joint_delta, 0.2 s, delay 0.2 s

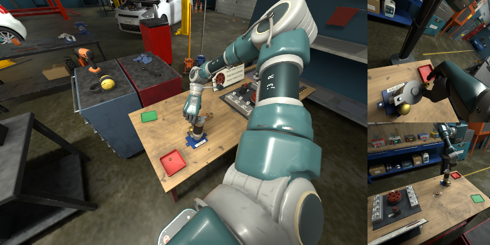R joints -47 130 5 89 -20 71 42, 410 -352 1060, 0 0 -100, -57 83 0, 14, tips 16 27 124, 15 67 125, 6 44 74, -10 40 66, -22 39 60. Torso joints 833. Base. Head -38 50. Camera 114 -54 1550, 50 -39 -77, -62 -79 0

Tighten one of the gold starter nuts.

R438569600523269614236501t500500500i500500500m500500500r500500500l501501499 B500500500 E501500
